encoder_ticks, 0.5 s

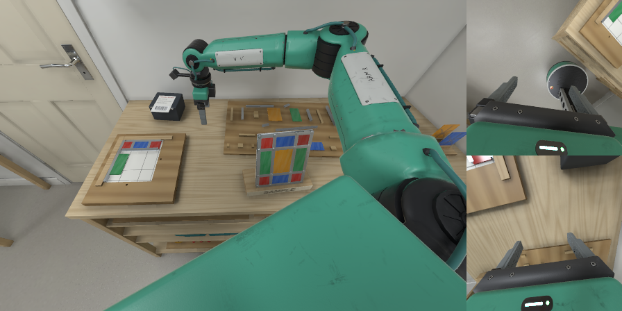R joints 99 36 -104 86 -82 81 -13, 666 -203 103, 1 1 -100, 88 -48 0, 95. L joints 127 83 -100 127 110 -108 47, 384 402 274, 0 0 -100, 0 -100 0, 110. Torso joints 582. Base. Head -28 52. Camera 121 -34 546, 54 -29 -79, -47 -88 0
3169,2453,861,3023,1110,2964,1902,95,3490,2990,912,3492,3303,818,2583,110,582,0,0,2048,1729,2637

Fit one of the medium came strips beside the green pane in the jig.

3164,2572,843,2983,1103,2965,1753,95,3487,2991,910,3495,3299,821,2583,110,585,0,0,2048,1730,2637
